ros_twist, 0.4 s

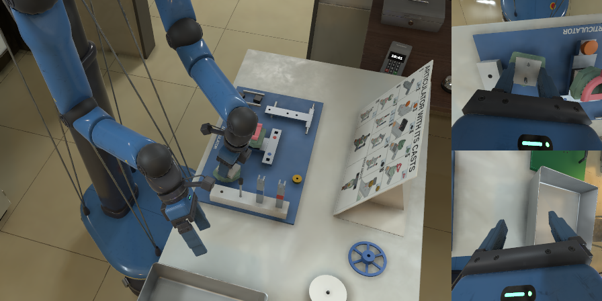R 490 -374 162, 54 -20 -82, 32 -85 42, 86. L 438 -89 56, -21 3 -98, 16 99 0, 47. Base. Camera 769 -832 1157, -26 56 -78, 92 39 -2

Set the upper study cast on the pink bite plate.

right_twist: {linear: {x: 0.000, y: 0.000, z: 0.000}, angular: {x: 0.00, y: 0.00, z: 0.00}}
right_gripper: {position: 0.086}
left_twist: {linear: {x: 0.001, y: 0.011, z: 0.095}, angular: {x: -0.04, y: -0.03, z: -0.24}}
left_gripper: {position: 0.038}
cmd_vel: {linear: {x: 0.000, y: 0.000}, angular: {z: 0.000}}
